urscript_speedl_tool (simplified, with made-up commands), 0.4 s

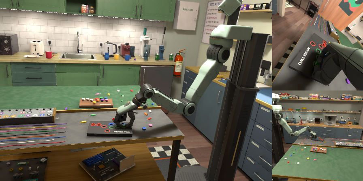R -31 610 1133, -1 100 0, -100 -1 -1, 4, tips 23 38 129, 25 69 131, 8 53 76, -13 51 68. Base. Camera 630, 2 31 95, 100 -7 0

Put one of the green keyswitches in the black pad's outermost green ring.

speedl(in_tool([0.000, 0.000, -0.020, 0.02, -0.01, 0.00]), a=5)
rq_move(224)
set_thumb([0.000, -0.017, 0.001])
set_index([-0.003, 0.024, 0.000])
set_middle([0.000, -0.001, 0.013])
set_ring([0.000, -0.001, 0.009])
set_base([0.000, 0.000, 0.000])
